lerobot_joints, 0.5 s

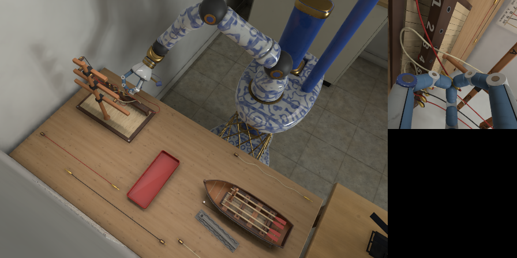R joints 71 52 -3 95 94 49 -140, 411 -515 123, 82 -16 -54, 53 -10 84, 6, tips 0 -11 130, 10 4 132, -10 4 132. Torso joints 590. Base. Camera 883 90 1152, -42 -22 -88, -55 83 6
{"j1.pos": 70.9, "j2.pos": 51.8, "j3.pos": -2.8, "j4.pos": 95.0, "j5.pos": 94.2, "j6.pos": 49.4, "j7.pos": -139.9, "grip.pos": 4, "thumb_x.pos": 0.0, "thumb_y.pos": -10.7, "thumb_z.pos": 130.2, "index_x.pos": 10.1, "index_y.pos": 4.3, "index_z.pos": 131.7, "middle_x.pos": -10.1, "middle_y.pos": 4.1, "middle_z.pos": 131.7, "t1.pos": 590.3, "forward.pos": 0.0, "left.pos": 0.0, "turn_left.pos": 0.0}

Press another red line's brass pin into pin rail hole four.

{"j1.pos": 70.8, "j2.pos": 53.2, "j3.pos": -2.2, "j4.pos": 94.5, "j5.pos": 96.3, "j6.pos": 49.0, "j7.pos": -142.1, "grip.pos": 0, "thumb_x.pos": 0.0, "thumb_y.pos": -11.3, "thumb_z.pos": 130.3, "index_x.pos": 4.2, "index_y.pos": 3.2, "index_z.pos": 128.6, "middle_x.pos": -4.1, "middle_y.pos": 3.1, "middle_z.pos": 128.5, "t1.pos": 590.3, "forward.pos": 0.0, "left.pos": -0.2, "turn_left.pos": 0.0}
